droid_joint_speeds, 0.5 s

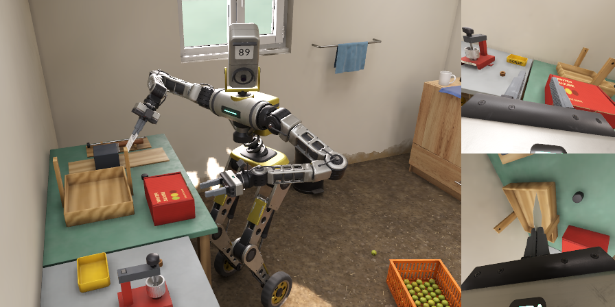R joints 124 73 -107 134 -109 71 -7, 441 -251 213, 68 6 -73, -71 33 -63, 0. L joints -7 71 -11 129 -21 -17 87, 481 252 154, 92 -38 -5, -38 -92 2, 50. Torso joints 353. Base. Camera 1307 1242 909, -62 -65 -43, -72 70 -1

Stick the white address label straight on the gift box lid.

[-0.08, -0.91, 0.08, -0.26, 0.09, 0.04, 0.66, 1.00, 0.00, 0.00, 0.00, 0.00, 0.00, 0.00, 0.00, 0.54, -0.001, 0.000, 0.000, 0.000]
